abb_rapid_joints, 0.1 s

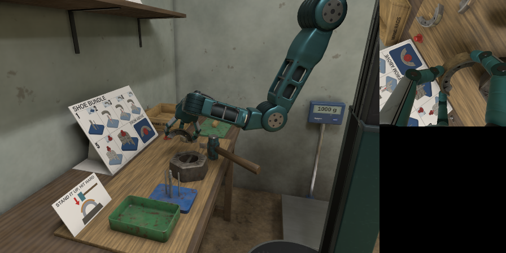R joints -28 16 93 -73 -92 -96, 538 37 140, 42 -39 -82, -29 80 -53, 71, tips 0 -6 151, 55 31 154, -54 31 154. Torso joints 723. Base. Camera 136 900 501, 36 -86 -35, -92 -38 -2
MoveAbsJ [-28.3,15.8,93.4,-72.8,-91.8,-95.8], vmax, fine, tool0;
g_MoveTo 70.9;
Set_thumb [0.0,-5.9,150.8];
Set_index [54.5,31.5,153.6];
Set_middle [-54.0,31.2,153.7];
Set_torso [722.9];
Set_base [0.0,0.0,0.0];

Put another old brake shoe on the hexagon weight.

MoveAbsJ [-33.2,11.9,95.8,-79.9,-88.6,-95.3], vmax, fine, tool0;
g_MoveTo 56.0;
Set_thumb [0.0,8.4,142.3];
Set_index [35.1,19.8,153.2];
Set_middle [-34.6,19.5,153.2];
